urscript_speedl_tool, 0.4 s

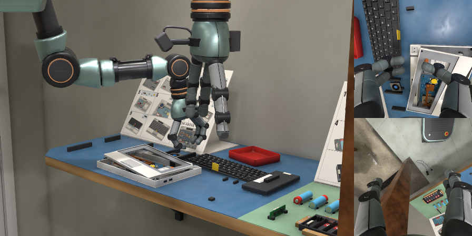R 49 164 793, 0 100 0, -21 0 98, 126, tips 0 -75 146, 12 74 147, -12 74 147. L 38 388 1458, 16 99 2, -73 14 -67, 31, tips 0 25 130, 12 -23 131, -12 -23 131. Base. Camera 467, 0 20 98, 100 0 0

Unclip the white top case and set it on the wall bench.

speedl(in_tool([0.004, 0.000, -0.001, 0.00, 0.00, 0.00]), a=5) # right
rq_move(0) # right
set_thumb([0.000, 0.000, 0.000]) # right
set_index([0.000, 0.000, 0.000]) # right
set_middle([0.000, 0.000, 0.000]) # right
speedl(in_tool([-0.152, 0.146, -0.054, 0.23, -0.01, 0.18]), a=5) # left
rq_move(131) # left
set_thumb([0.000, 0.014, 0.022]) # left
set_index([0.000, -0.013, 0.021]) # left
set_middle([0.000, -0.014, 0.020]) # left
set_base([0.000, 0.000, 0.000])
